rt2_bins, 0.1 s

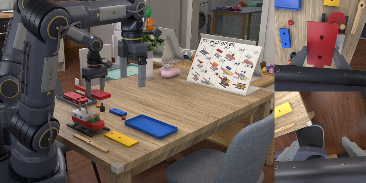R 385 -203 357, 0 0 -100, 0 -100 0, 110. L 453 263 161, 0 0 -100, -96 -27 0, 64. Base. Camera -161 -1186 693, 47 82 -32, 87 -50 0

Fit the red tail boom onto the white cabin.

0 128 128 128 128 128 128 0 120 131 127 128 128 128 132 128 128 128
